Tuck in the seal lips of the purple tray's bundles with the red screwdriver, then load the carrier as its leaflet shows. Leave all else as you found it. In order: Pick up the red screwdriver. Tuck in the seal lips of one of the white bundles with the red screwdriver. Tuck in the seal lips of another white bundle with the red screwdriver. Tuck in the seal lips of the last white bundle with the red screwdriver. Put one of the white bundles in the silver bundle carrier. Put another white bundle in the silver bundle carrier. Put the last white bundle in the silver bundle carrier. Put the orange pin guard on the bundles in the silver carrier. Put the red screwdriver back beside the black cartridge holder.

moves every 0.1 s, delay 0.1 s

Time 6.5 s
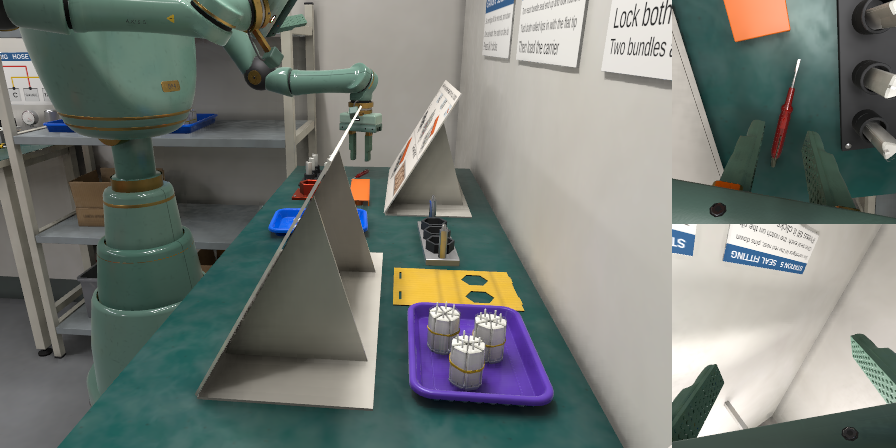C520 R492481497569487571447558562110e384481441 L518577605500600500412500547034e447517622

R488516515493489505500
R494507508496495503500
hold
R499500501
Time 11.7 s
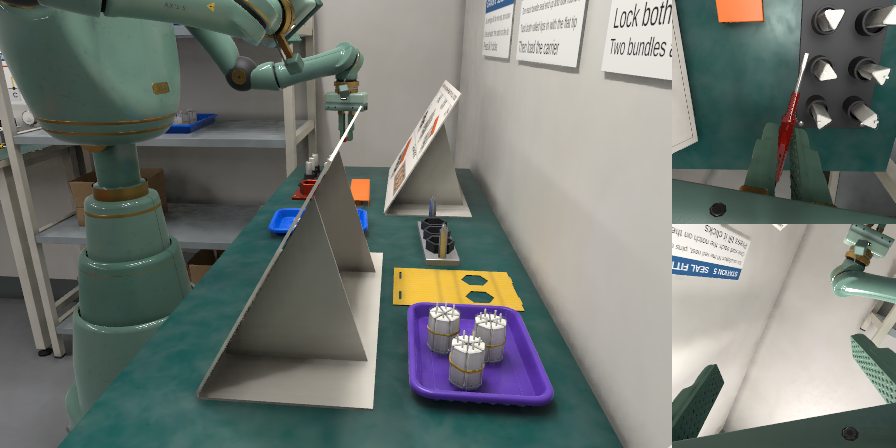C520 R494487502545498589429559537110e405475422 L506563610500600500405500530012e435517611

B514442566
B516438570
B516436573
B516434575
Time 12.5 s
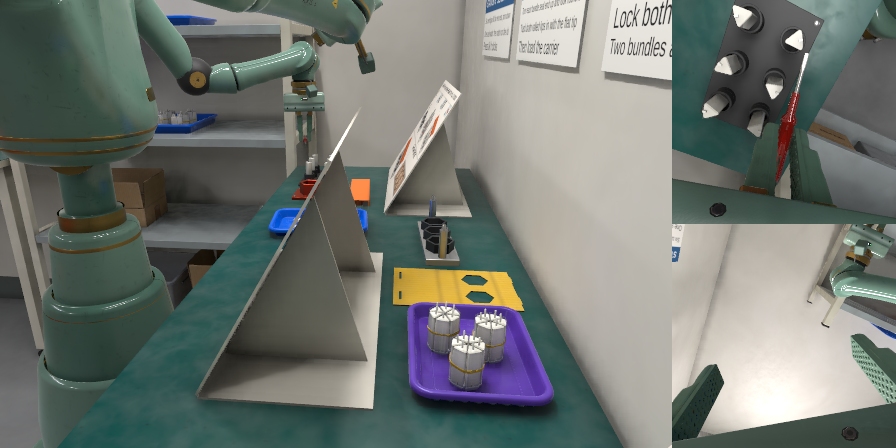C520 R509487503505498600420559505110e459475394 L477563607500600500401500490012e411517579

B515439570
B514441566
B513445561
B512451556
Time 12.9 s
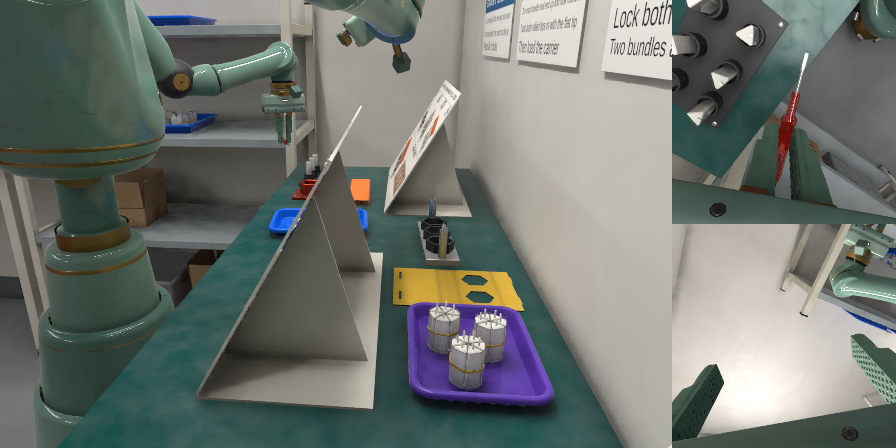C520 R516487506484498599420559489110e490475390 L463563601500600500405500469012e405517560

B511456551
B509462543
B507467537
B505474529
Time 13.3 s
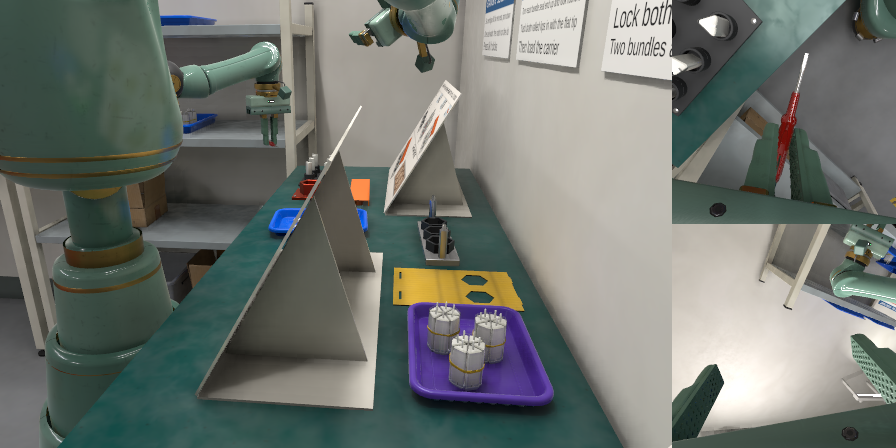C520 R521487509470498595423559477110e512475390 L455563595500600500411500455012e403517546

B504482520
B502489513
hold
hold
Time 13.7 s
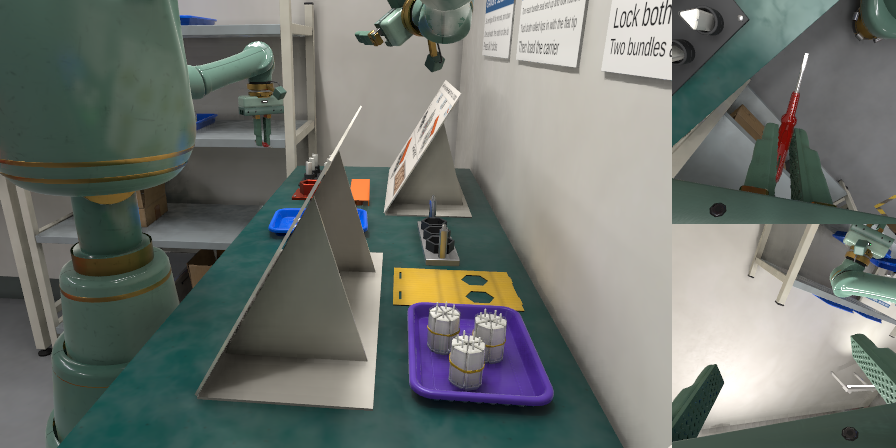C520 R523487510464498593424559472110e522475391 L451563592500600500414500450012e402517539

hold
hold
R500500499500500500460 L501499499500501500500
R500503494499500498460 L502499497500504499500
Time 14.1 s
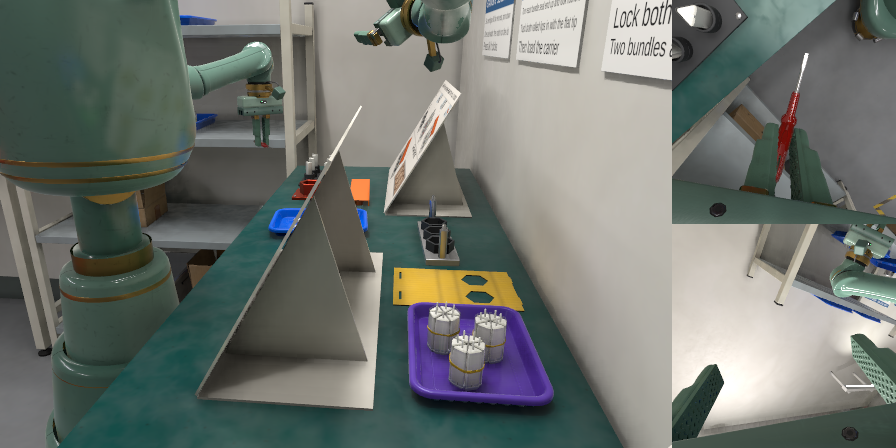C520 R523487511463498593425559472110e522475391 L451563592500600500414500449012e402517539

R500507487497499496460 L504498493501509498500
R501513476494498494479 L508497485501519496500
R502520465491498491500 L513495478502528495500
R503527454488497487500 L517494472502536493500
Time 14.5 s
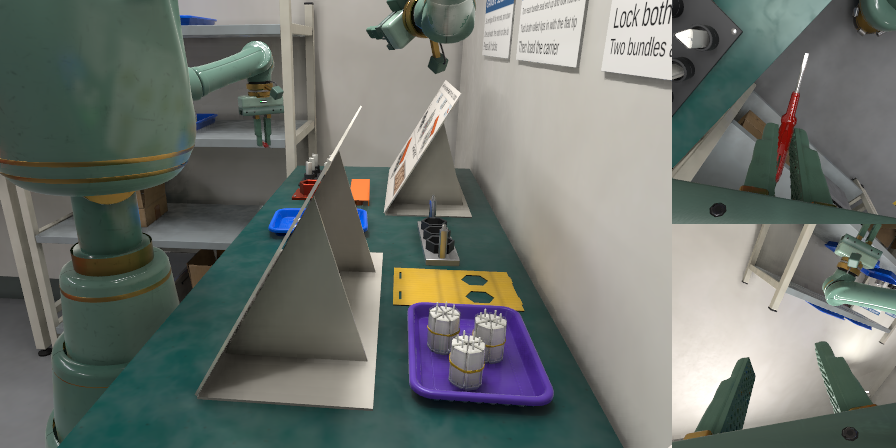C520 R523490505462504593428562468050e522473387 L453562589503600501407503463012e401518538

R503531447486496485500 L519493469502541492500
R504532445486496485500 L520493468502543492500
R504533444486496485500 L520494467503543492500
R505533443485496485500 L521493466505544491500
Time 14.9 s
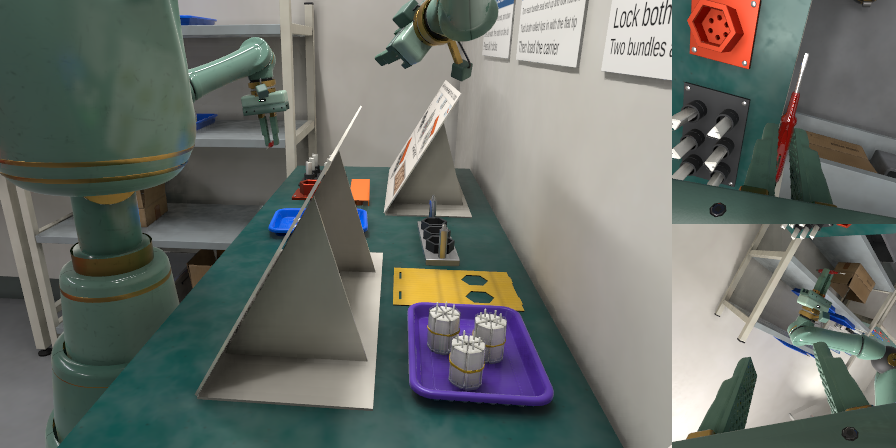C520 R525503484462528588443567453050e519465372 L461560577514599500403514520012e396521534

R505533443485496485500 L520493466507543491500
R505533442485496484500 L521493466509543490500
R505533443485496484500 L520493467510542490500
R505532443484495485500 L520492467510542490500
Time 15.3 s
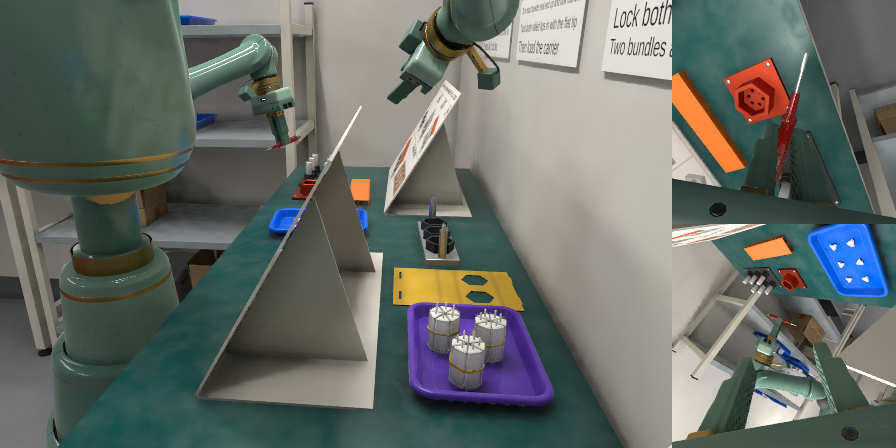C520 R527517460467554578461567437050e513460358 L470557562526597498437519575012e392523533

R505532442484494486500 L520492467511542490500
R506532442484492488500 L520493467513541489500
R506532442483491489500 L521493467514541489500
R505532441483491489500 L520492467516540489500
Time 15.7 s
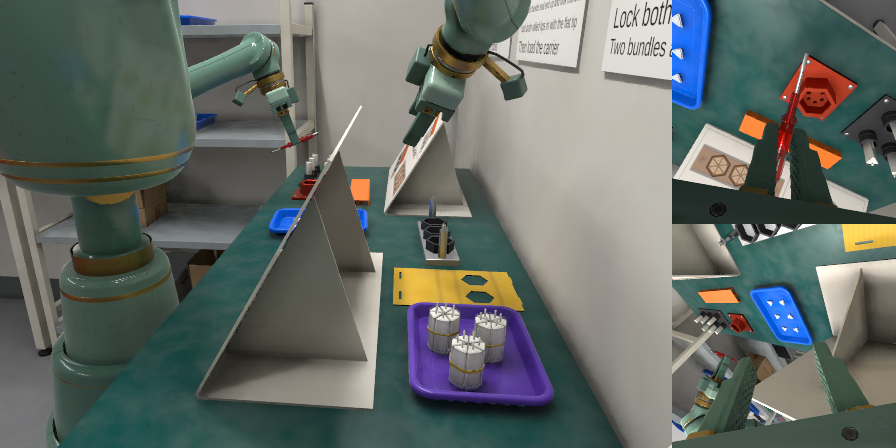C520 R529530435474575561479557421050e506457349 L478554548538592494495508600012e390523534

R505531441483491489500 L520491468518539488500
R506531440483491489500 L520492467519538487500e502500499
R506531439483491489500 L521492466520539488500e504499500
R507531439483491489500 L521491466521538488500e507498502
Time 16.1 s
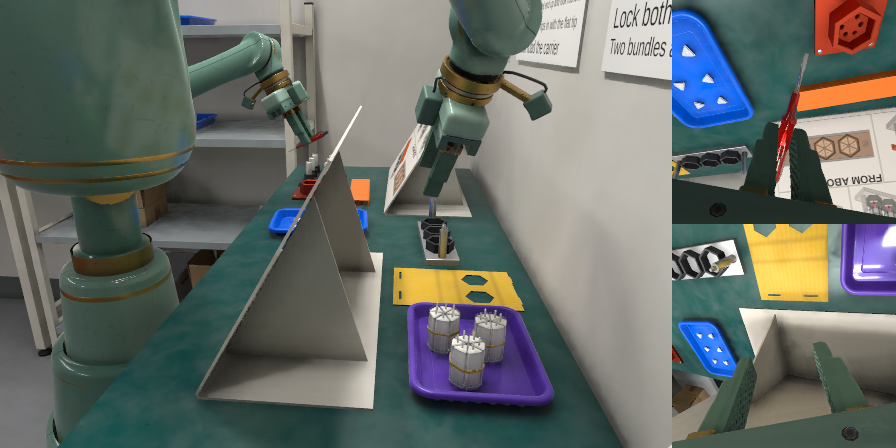C520 R531543411481590538498539408050e500457344 L487550534549587493549480585012e390522534

R507530440483491489500 L521491467522537487500e508497504
R507529442483491489500 L520492467523536487500e509497504
R506528446484492490500 L520491467525535487500e511495504
R505530457487494492500 L520491467526534487500e513494504
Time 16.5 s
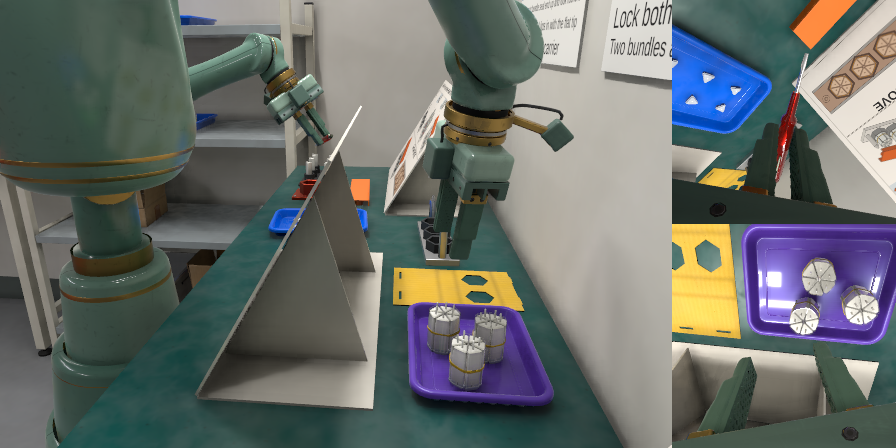C520 R534556386492599514515515402050e496457340 L496547519559580490577448536012e394521536

R504531471491495495500 L520492468526533487500e514494504
R502526486495497497500 L518493471523530488500
R501517495 L515493476519525490500
R500508499 L510495483513517493500
